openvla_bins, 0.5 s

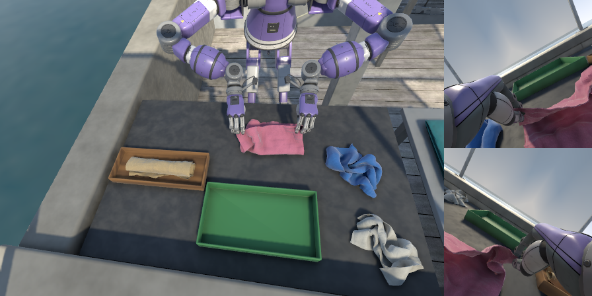R 75 -70 924, 13 85 52, -11 53 -84, 0, tips 16 45 122, 22 56 125, 4 54 124, -12 51 122. L 296 -70 899, -7 84 54, 10 -53 84, 0, tips 13 -42 125, 22 -50 125, 4 -50 125, -13 -47 122. Base. Camera 1647, -11 -52 -85

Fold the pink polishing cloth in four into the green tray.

132 111 158 99 128 132 0 128 128 128 128 128 128 128 128 128 128 128 128 131 112 158 99 128 133 0 128 128 128 128 128 128 128 128 128 128 128 128 128 128 128
